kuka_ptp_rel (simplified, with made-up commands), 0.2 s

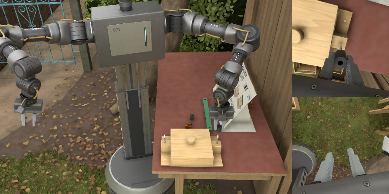R joints 125 62 -134 116 -84 -2 -42, 419 -516 1133, 0 -27 -96, 2 -96 27, 31. L joints 91 48 -118 102 -62 -5 -51, 482 366 974, 0 0 -100, 24 97 0, 24. Torso joints 895. Base. Camera 1477 -125 1968, -80 11 -59, 17 98 -5

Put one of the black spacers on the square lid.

R: PTP_REL {A1 -0.04, A2 -0.04, A3 0.00, A4 -0.07, A5 0.03, A6 0.01, A7 -0.03}
L: PTP_REL {A1 -0.07, A2 -0.07, A3 0.00, A4 -0.18, A5 0.05, A6 0.04, A7 -0.10}
L: GRIP(0.1)
